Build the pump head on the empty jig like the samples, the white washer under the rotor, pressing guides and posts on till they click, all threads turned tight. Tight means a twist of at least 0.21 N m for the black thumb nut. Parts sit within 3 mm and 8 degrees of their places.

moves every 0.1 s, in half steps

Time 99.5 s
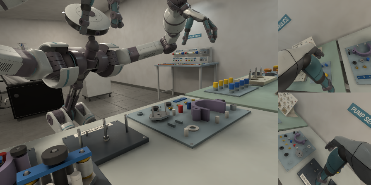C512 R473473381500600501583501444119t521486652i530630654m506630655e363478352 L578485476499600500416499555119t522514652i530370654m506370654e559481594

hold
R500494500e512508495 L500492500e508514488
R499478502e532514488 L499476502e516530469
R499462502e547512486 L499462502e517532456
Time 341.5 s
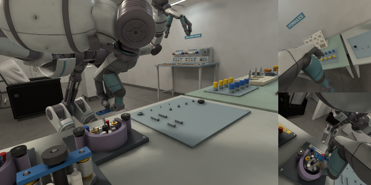C512 R476534366498600504440495580005t524538633i527573635m509555579e389467350 L563469529499600500417499555119t522514652i530370654m506370654e535482636

R480510472
R491516486
R497512495
R498506499
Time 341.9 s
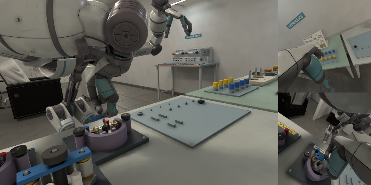C512 R473536362497600504440495580005t524538633i527573635m509555579e386468349 L563470529499600500416499555119t522514652i530370654m506370654e535482636

R500502500
R500502500
hold
hold
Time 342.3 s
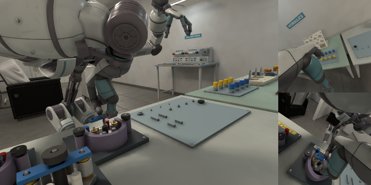C512 R473537362497600504440495580005t524538633i527573635m509555579e386469349 L563470529499600500416499555119t522514652i530370654m506370654e535482636

hold
R500506500500500503500
R500514500499500504500
R502524501499500504500
R502526501
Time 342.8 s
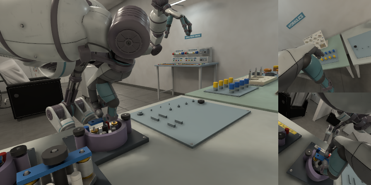C512 R472540362495600503440494580005t524538633i527573635m509555579e388469349 L563470529499600500416499555119t522514652i530370654m506370654e535482636

R500524500500502500500
R498518499
R500510500500502500500
hold
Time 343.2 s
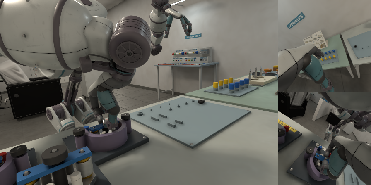C512 R472543362495600504441494581005t524538633i527573635m509555579e388471349 L563470529499600500416499555119t522514652i530370654m506370654e535482636

hold
hold
Rt501506498i501495498
Rt500502499i500498499
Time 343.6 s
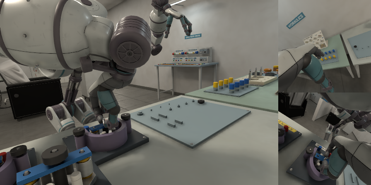C512 R472543362495600503441494581005t524538633i527573635m509555579e388471349 L563470529499600500416499555119t522514652i530370654m506370654e535482636

Rt500499500i500501500
hold
Rt500498500i500501500
Rt500497500i499505500m500499503
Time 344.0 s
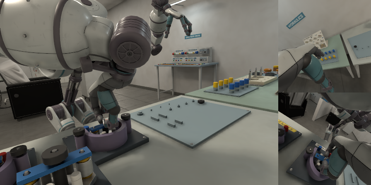C512 R473544362495600504441494581006t524538633i527574635m509555579e388471349 L563470529499600500416499555119t522514652i530370654m506370654e535482636

Ri499506500m500500507
Rt500499500m500498509
R500496500t501501500m500499509
R500484500t500501500m500500507
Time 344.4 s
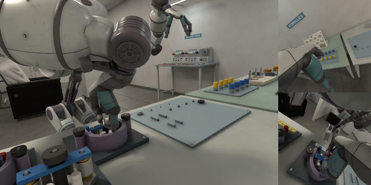C512 R472543362495600504441494581010t524536633i526580635m509553588e388471349 L563470529499600500416499555119t522514652i530370654m506370654e535482636

R500468500
R500452500
R498444499e496474505
R500456500e497480503
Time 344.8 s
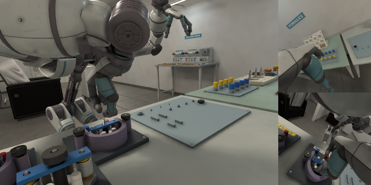C512 R472534362495600504441494581010t524536633i526580635m509554592e387468350 L563470529499600500416499555119t522514652i530370654m506370654e535483636

R500472500e499490502
R500488500
hold
hold
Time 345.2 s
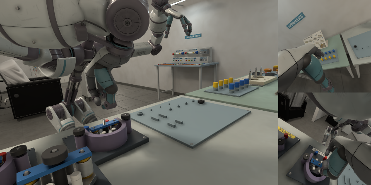C512 R472530362495600504441494581010t524536633i526580635m509554592e387466350 L563470529499600500416499555119t522514652i530370654m506370654e535482636

hold
hold
Rt501497505i499505507m499500506
Rt500484516i500521517m498507528
Rt499465520i502538519m498535553
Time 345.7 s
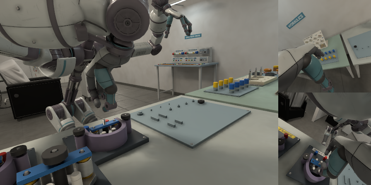C512 R472530362495600504441494581027t524527644i525594649m506555610e387466350 L563470529499600500416499555119t522514652i530370654m506370654e535482636

Rt499458513i504540510m501562553
Rt498467504i505524502m503563534
Rt498483499i506512498m501546510
Rt498492499i505505499m501522501
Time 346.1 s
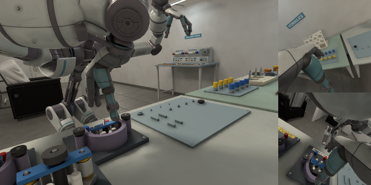C512 R472530362495600504441494581114t522489653i531627654m509621655e387466350 L563470529499600500416499555119t522514652i530370654m506370654e535482636

hold
hold
R518502513500490500500t500503501i500496501m500498500
R539504529500478500500t500507501i500492501m500494500
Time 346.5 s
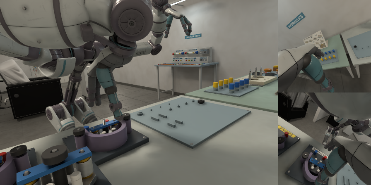C512 R475530364495600503437494578119t521488652i534627654m509629655e389466350 L562469529499600500416499555119t522514652i530370654m506370654e535482636

R563508547498464499500t500510501i500490500m500491499
R582510561500452497500t500511501i500490500m500490500e607482514
R594512572501444498500t500510500i500490500m500489500e626470526
R597512574501442498500t500511500i500490500m500489500e634460538
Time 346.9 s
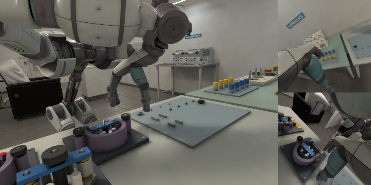C512 R493533378495600502413494549093t521501654i534614655m509616655e411462353 L563470529499600501416499555119t522514652i530370654m506370654e535482636

R597512574500442497500t500510500i500489500m500489500e629460547
R596512573500444497500t500511500i500489500m500489500e627456558
R596512573500444497500t500511500i500489500m500489500e622456567
R596510573500442497500t500510500i500489500m500489500e614458573
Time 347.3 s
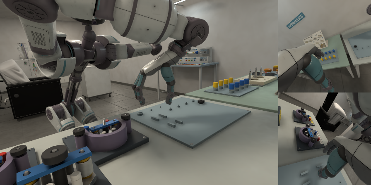C512 R514536393495600501400495508066t521514653i533600655m509602655e440453366 L563470529499600501416499555119t522514652i530370654m506370654e535482636

R596510573500442497500t500509500i500489500m500489500e608476574
R597512574500442494500t500509500i500489500m500488500e600486574
R596514573501442496500t500509500i500495500m500490500e593476585
R597512572500442497500t500508500i500495500m500495500e585482585
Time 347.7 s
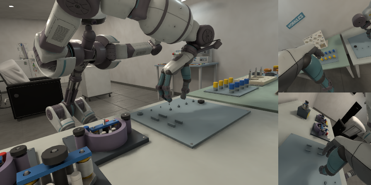C512 R533538408496600501405497469046t521524654i533589655m509590655e463448383 L563470529499600501416499555119t522514652i530370654m506370654e535482636

R597510572498444496500t500503500m500497500e577498578
R596512573500444494500t500499500i500499500m500499500e569506573
R593512570501444496500t501510498i500495499m500494499e560506571
R588512566501446496500t500502500i500499500m500499500
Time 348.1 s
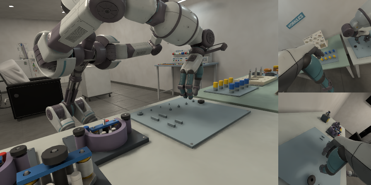C512 R553541424497600500426498432038t521528653i533587655m509586654e479449401 L563470529499600501416499555119t522514652i530370654m506370654e535482636

R574510555500456494500t500508499i500496499m500497499
R557510542500466494500t499497500i500502500m500502500
R536514523501478496500t500498500
R518518510501490496500
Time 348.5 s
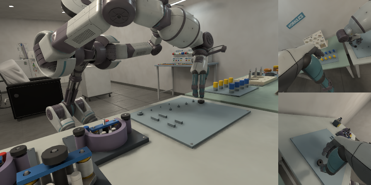C512 R567544434499600500448499415035t521530653i534586654m509586654e486452410 L563470529499600500416499555119t522514652i530370654m506370654e535482636

R507516501
R501508498
R498504499500500500500
R500502500
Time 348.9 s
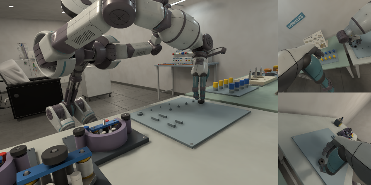C512 R567545434500600500448500414036t521530653i534586654m509586654e487453410 L563470529499600500417499555119t522514652i530370654m506370654e535482636

hold
hold
hold
R501516498
R501528498
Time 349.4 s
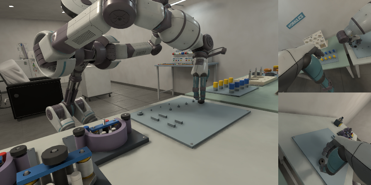C512 R568546434500600500448500414036t521530653i534586654m509586654e487454411 L563470529499600500416499555119t522514652i530370654m506370654e535482636

R501528498
R501516498
R500506500
hold
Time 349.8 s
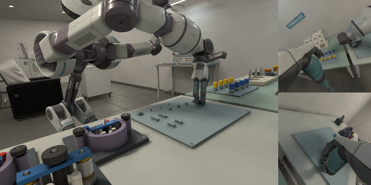C512 R568551433500600500448500414036t522530653i534586654m509586654e488456410 L563470529499600500416499555119t522514652i530370654m506370654e535482636

hold
hold
Rt500501500m500499500
Rt500504500i500497500m500496500
hold
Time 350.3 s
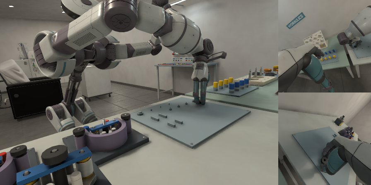C512 R568551434500600500448500414034t522531653i534586654m509585654e488456410 L563470529499600500416499555119t522514652i530370654m506370654e535482636

Rt500504500i500497500m500496500
Rt500503500i500497500m500496500
Rt500503500i500497500m500496500
Rt500503500i500496500m500496500
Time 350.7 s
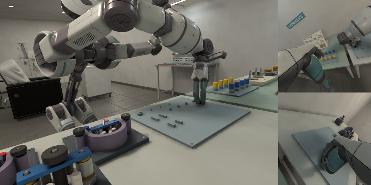C512 R568551433500600500448500414025t522535653i533581654m509580654e488456410 L563470529499600500416499555119t522514652i530370654m506370654e535482636

Rt500498500m500501500
Ri500496500m500501500
Ri500496500
hold
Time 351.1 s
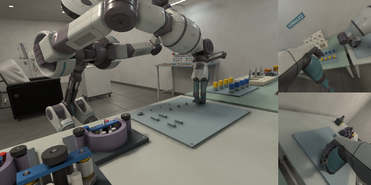C512 R568551433500600500448500414025t522533653i534577654m509580654e488456410 L563470529499600500416499555119t522514652i530370654m506370654e535482636

Ri500496500
Ri500496500
Ri500496500
Rt500504500i500500499m500499500
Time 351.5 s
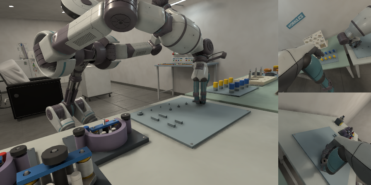C512 R568551434500600500448500414024t521532653i534574655m509580654e488456410 L563470529499600500416499555119t522514652i530370654m506370654e535482636

Rt501509498i499499499m500497499
R500498500
R495480496i499496499m500497499
R484460488500496500500t500506499i499495499m500496499
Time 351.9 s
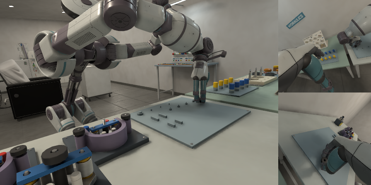C512 R567548433500600500449500414021t522536652i533575654m509579654e487455410 L563470529499600500416499555119t522514652i530370654m506370654e535482636

R452456466500476500500t500508499i499494499e447444451
R423464443500454500500t501510498i499493498m499495498e415434418
R404474427500444500500t501512497e393438401
R398480422500444500500t501513497i499493498m499494498e377446398
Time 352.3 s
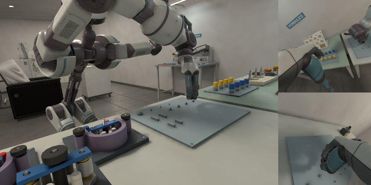C512 R550541420500600499480500402020t521536653i533574654m508578654e471443395 L563470529499600500417499555119t522514652i530370654m506370654e534482636

R399484425502444501500t502515496i499493497m500494498e369460401
R400484426502444501500t502516496i499492497e358472405
R400484426502446501500i499491497m500492497e345480410
R400482426500446500500t502517496e334492416
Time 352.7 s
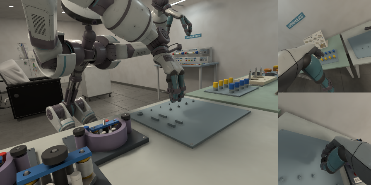C512 R528537404500600500523500403019t521536653i534574654m509578654e440436374 L563470529499600500417499555119t522514652i530370654m506370654e535482636

R403484428500448500500e331506426
R409486431500450500500e327518436
R415486436500452500500e329534449
R418486439502454501500e327544460
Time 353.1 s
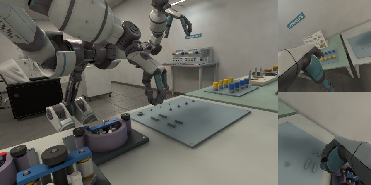C512 R509534389500600500558500418019t521537653i534574654m509578654e402439359 L563470529499600500417499555119t522514652i530370654m506370654e534482636

R420486440502456501500e330554473
R421486439500456500500e329568483
R421486439500456500500e332582494
R421488439500456500500e342596505
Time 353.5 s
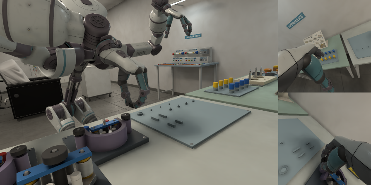C512 R491531376500600500581500442019t521537653i534574654m509578654e365454355 L563470529499600500417499555119t522514652i530370654m506370654e535482636

R424488444500458500500e362612512
R428488445500460500500e385614519
R434490448500462503500e406598522
R443494456500466503500e431576522
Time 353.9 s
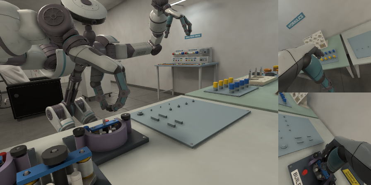C512 R476529364500600500595500468019t521537653i534574654m509578654e339477359 L563470529499600500416499555119t522514652i530370654m506370654e535482636

R461506471500478500500
R480514483500488500500
R494512495
R498510499t501511497i499493498m500495499
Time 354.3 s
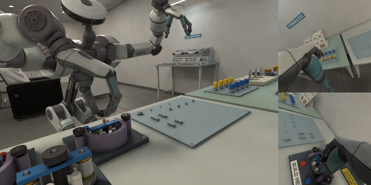C512 R472531361500600500597500476019t521537653i534574654m509578654e332484361 L563470529499600500416499555119t522514652i530370654m506370654e535483636

hold
R500502500
hold
hold
R500502500
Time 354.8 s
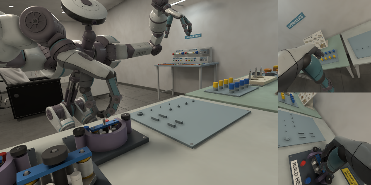C512 R472532361500600500597500476019t521536653i534574654m509578654e332484361 L563470529499600500416499555119t522514652i530370654m506370654e535483636

R502508501497498500500
R503514503496498499500
R504518501498500499500
R501520498503504500500
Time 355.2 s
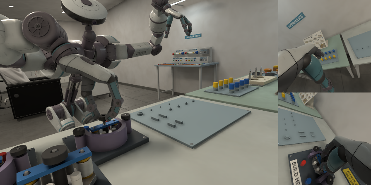C512 R472535361501600499597499476019t521536653i534574654m509578654e332485361 L563470529499600500416499555119t522514652i530370654m506370654e535483636

R498514499504518501500
R498506499503534500500
R498502499500552500500t502512497i498493498m500494498
R498502499500564500500m500495498
